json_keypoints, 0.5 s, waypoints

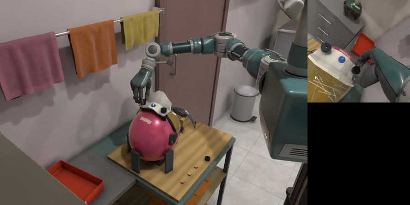R 544 -325 1087, 0 0 -100, 37 93 0, 31, tips 14 24 124, 24 71 126, 7 70 125, -10 41 61, -22 40 55. Base. Camera 308 642 1639, 17 -85 -50, -98 -19 0
{"arm": {"points": [544.3, -325.0, 1206.9, 534.8, -348.8, 1086.9, 553.8, -301.1, 1086.9], "thumb": [14.5, 24.2, 123.8], "index": [24.3, 70.7, 125.7], "middle": [6.7, 70.3, 125.0], "ring": [-9.7, 40.9, 61.2], "little": [-21.7, 39.8, 55.3]}, "base": [0.0, 0.0, 0.000]}

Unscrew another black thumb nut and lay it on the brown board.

{"arm": {"points": [543.3, -322.5, 1207.5, 519.2, -331.9, 1087.5, 567.7, -313.3, 1087.5], "thumb": [15.4, 23.4, 123.8], "index": [24.3, 70.0, 125.7], "middle": [6.7, 71.0, 125.5], "ring": [-9.7, 40.9, 65.2], "little": [-21.9, 39.8, 58.6]}, "base": [-0.1, -0.1, 0.000]}
